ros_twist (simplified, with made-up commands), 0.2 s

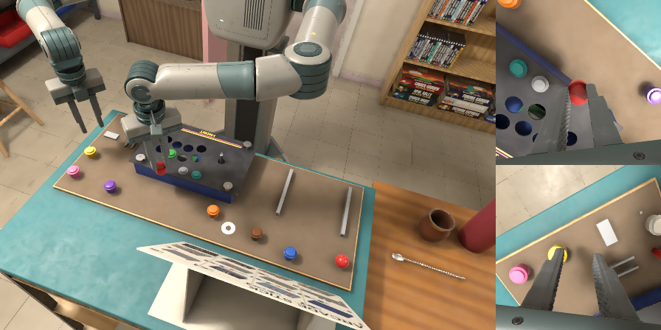R 588 -292 111, 0 0 -100, -81 58 0, 38. L 650 -35 126, 2 0 -100, 74 -67 1, 22. Base. Camera 1128 320 825, -62 -15 -77, -32 94 8

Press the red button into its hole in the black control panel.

right_twist: {linear: {x: 0.000, y: 0.000, z: 0.000}, angular: {x: 0.00, y: 0.00, z: 0.00}}
right_gripper: {position: 0.038}
left_twist: {linear: {x: -0.180, y: 0.113, z: 0.027}, angular: {x: 0.00, y: 0.00, z: 0.00}}
left_gripper: {position: 0.000}
cmd_vel: {linear: {x: 0.000, y: 0.000}, angular: {z: 0.00}}
